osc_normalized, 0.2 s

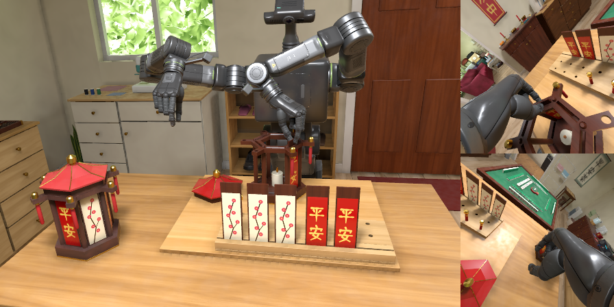R 510 -314 289, 6 0 -100, 100 1 6, 19, tips 15 23 124, 15 71 126, 7 43 74, -10 40 66, -22 39 60. L 448 27 211, 6 10 -99, -37 -92 -12, 0, tips 15 -40 124, 16 -54 125, 7 -45 62, -10 -43 56, -22 -42 50. Base. Camera 1505 74 589, -91 -21 -37, -20 98 -6

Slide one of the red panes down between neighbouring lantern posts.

[0.000, 0.000, 0.000, 0.000, 0.000, 0.000, 0.61, 0.000, 0.000, 0.000, 0.000, 0.000, 0.000, 0.000, 0.000, 0.000, 0.000, 0.000, 0.000, 0.000, 0.000, 0.000, 0.000, 0.000, 0.000, 0.000, 0.000, 0.000, 1.00, -0.002, 0.037, 0.007, -0.001, -0.039, 0.009, 0.000, 0.000, 0.000, 0.000, 0.000, 0.000, 0.000, 0.000, 0.000, 0.000, 0.000, 0.000]
